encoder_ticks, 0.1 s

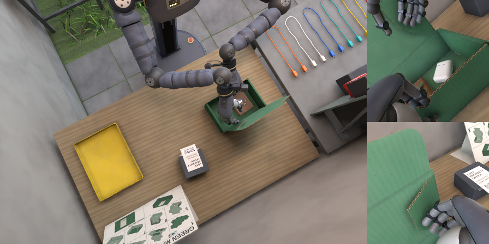R joints 54 7 -49 87 8 -90 116, 672 2 167, 44 50 -75, 61 -78 -17, 35, tips 15 23 124, 23 74 124, 4 71 125, -13 71 122, -28 73 109. L joints 67 33 -92 112 21 -74 82, 533 57 48, 15 -2 -99, -98 12 -15, 0, tips 18 -41 123, 26 -53 126, 4 -51 124, -13 -49 121, -27 -49 109. Torso joints 675. Base. Camera 718 -302 1174, -14 7 -99, 48 88 0
2666,2124,1488,3034,2144,1020,3365,35,15,23,124,23,74,124,4,71,125,-13,71,122,-28,73,109,2814,2426,1002,3323,2291,1209,2986,0,18,-41,123,26,-53,126,4,-51,124,-13,-49,121,-27,-49,109,675,0,0,2048

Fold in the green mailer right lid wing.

2667,2123,1488,3027,2145,1027,3363,35,15,22,124,24,75,124,4,71,125,-13,72,122,-28,73,109,2806,2423,995,3314,2291,1216,2986,0,19,-69,110,19,-35,118,5,-44,121,-12,-45,120,-27,-48,108,675,0,0,2048
